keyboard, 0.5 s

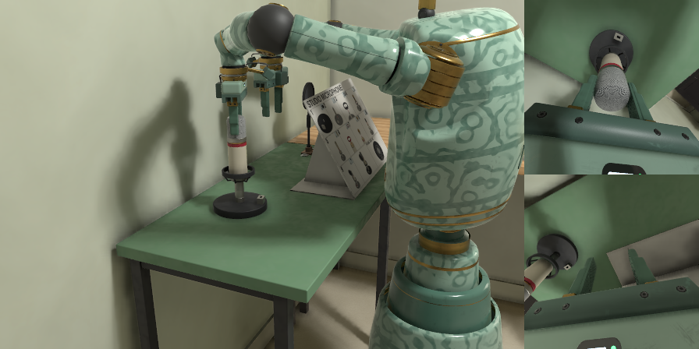R 19 308 1450, 0 100 -1, 58 1 82, 53. L -75 306 1250, -1 100 -1, -10 -1 -99, 47. Base. Camera 528, -1 33 94, 100 3 0

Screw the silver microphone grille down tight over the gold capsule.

L> r1 w1 e58 x6
